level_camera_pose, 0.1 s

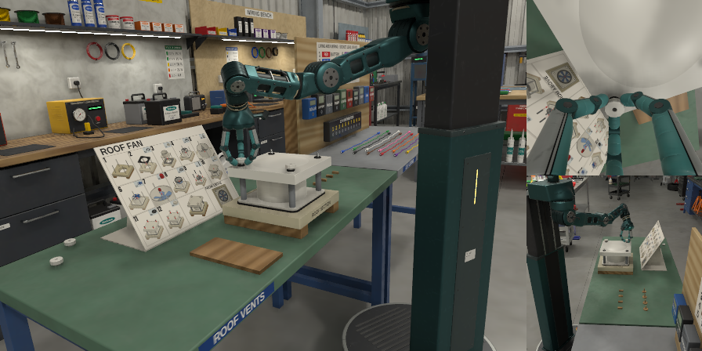R -78 243 1106, 0 100 0, 5 0 -100, 23, tips 0 -19 151, 17 10 151, -18 10 151. Base. Camera 1233, -2 26 97, 100 6 0
R481561527500600500505500400023t500500500i500500500m500500500 B500500500

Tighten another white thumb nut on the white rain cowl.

R480560526500600499505499400021t500499500i501500500m499500500
